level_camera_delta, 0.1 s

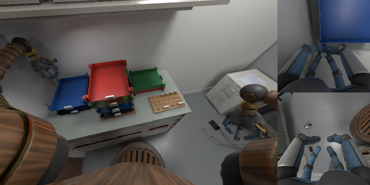R 580 576 120, 27 87 -42, -60 49 63, 38, tips 0 -29 179, 29 0 179, 0 29 179, -29 0 179. L -763 585 611, 0 100 0, 85 0 -52, 13, tips 0 17 177, 17 0 177, 0 -16 178, -16 0 178. Base. Head 5 54. Camera 769, 0 81 59, 100 0 0

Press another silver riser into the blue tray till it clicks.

R500500500500500500500t500499500i500500500m499501500r499500500 L501510500501500501487t500484490i480501487m500521487r520501488 B500500500
